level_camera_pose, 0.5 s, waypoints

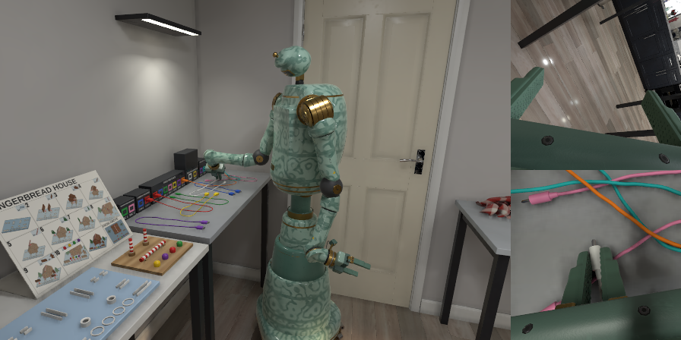R -225 558 1897, 13 77 63, 98 0 -20, 12. L 447 746 1171, 94 32 -14, 14 -72 -68, 110. Base. Camera 1437, 0 26 97, 100 -1 0
R444640724513577563598500480012 L612686543594532486514428432110 B500500500

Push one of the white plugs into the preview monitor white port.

R444634724511577563598500483000
